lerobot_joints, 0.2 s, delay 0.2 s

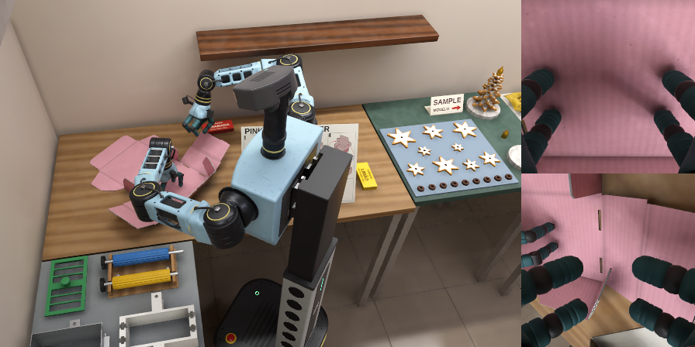R joints 91 65 -101 98 -72 67 -55, 489 -250 128, 4 38 -92, -11 -92 -38, 30, tips 19 -23 109, 19 23 109, -19 23 109, -19 -23 110. L joints 74 2 -95 64 -102 78 -33, 489 -41 19, 0 0 -100, -13 -99 0, 81, tips 19 48 131, 19 -49 131, -19 -48 131, -19 48 131. Torso joints 751. Base. Camera -310 832 1351, 29 -61 -73, -89 -46 3
{"right_j1.pos": 91.3, "right_j2.pos": 64.9, "right_j3.pos": -101.1, "right_j4.pos": 98.1, "right_j5.pos": -72.1, "right_j6.pos": 66.6, "right_j7.pos": -55.4, "right_grip.pos": 27, "right_thumb_x.pos": 18.8, "right_thumb_y.pos": -23.4, "right_thumb_z.pos": 109.2, "right_index_x.pos": 18.6, "right_index_y.pos": 22.9, "right_index_z.pos": 108.8, "right_middle_x.pos": -18.6, "right_middle_y.pos": 23.2, "right_middle_z.pos": 109.2, "right_ring_x.pos": -18.6, "right_ring_y.pos": -23.1, "right_ring_z.pos": 109.6, "left_j1.pos": 73.9, "left_j2.pos": 1.7, "left_j3.pos": -95.4, "left_j4.pos": 64.2, "left_j5.pos": -102.3, "left_j6.pos": 77.6, "left_j7.pos": -32.7, "left_grip.pos": 72, "left_thumb_x.pos": 18.6, "left_thumb_y.pos": 48.5, "left_thumb_z.pos": 130.7, "left_index_x.pos": 18.6, "left_index_y.pos": -48.5, "left_index_z.pos": 130.9, "left_middle_x.pos": -18.6, "left_middle_y.pos": -48.3, "left_middle_z.pos": 131.2, "left_ring_x.pos": -18.6, "left_ring_y.pos": 47.8, "left_ring_z.pos": 131.4, "t1.pos": 750.9, "forward.pos": 0.0, "left.pos": 0.0, "turn_left.pos": 0.0}

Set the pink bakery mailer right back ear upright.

{"right_j1.pos": 93.8, "right_j2.pos": 46.5, "right_j3.pos": -105.5, "right_j4.pos": 90.6, "right_j5.pos": -92.1, "right_j6.pos": 66.6, "right_j7.pos": -38.2, "right_grip.pos": 26, "right_thumb_x.pos": 18.8, "right_thumb_y.pos": -23.8, "right_thumb_z.pos": 109.2, "right_index_x.pos": 18.6, "right_index_y.pos": 22.7, "right_index_z.pos": 108.7, "right_middle_x.pos": -18.6, "right_middle_y.pos": 23.1, "right_middle_z.pos": 109.1, "right_ring_x.pos": -18.6, "right_ring_y.pos": -23.8, "right_ring_z.pos": 109.5, "left_j1.pos": 74.3, "left_j2.pos": 2.0, "left_j3.pos": -95.5, "left_j4.pos": 66.9, "left_j5.pos": -102.5, "left_j6.pos": 78.2, "left_j7.pos": -30.2, "left_grip.pos": 73, "left_thumb_x.pos": 18.6, "left_thumb_y.pos": 48.5, "left_thumb_z.pos": 130.7, "left_index_x.pos": 18.6, "left_index_y.pos": -48.9, "left_index_z.pos": 130.8, "left_middle_x.pos": -18.6, "left_middle_y.pos": -48.9, "left_middle_z.pos": 131.1, "left_ring_x.pos": -18.6, "left_ring_y.pos": 48.2, "left_ring_z.pos": 131.3, "t1.pos": 750.9, "forward.pos": 0.0, "left.pos": 0.0, "turn_left.pos": 0.0}
